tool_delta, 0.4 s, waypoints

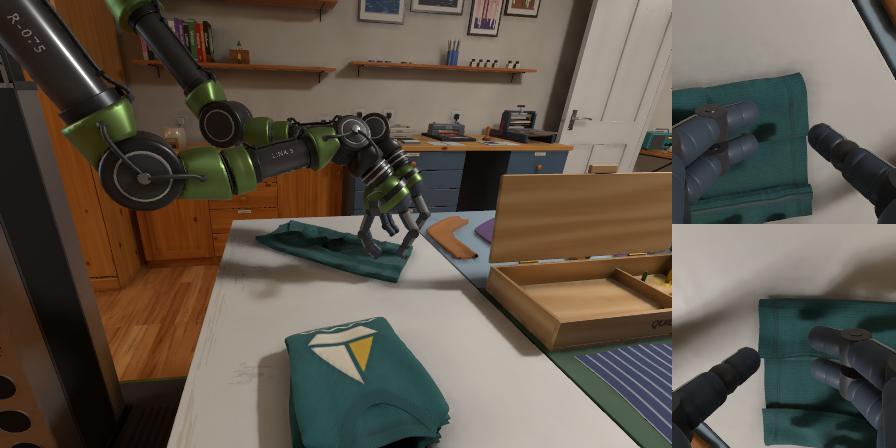R 117 300 612, 12 99 -4, -94 13 31, 31, tips 0 -24 145, 12 24 146, -12 25 146. L 168 301 723, 10 99 -8, 81 -12 -57, 32, tips 0 24 144, 12 -25 146, -12 -24 146. Base. Camera 362, 1 37 93, 100 -3 0

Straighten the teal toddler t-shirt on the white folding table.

R502483535480500502505t500497501i500503501m500501501 L502516534520501496505t500503501i500498501m500498501 B500500500
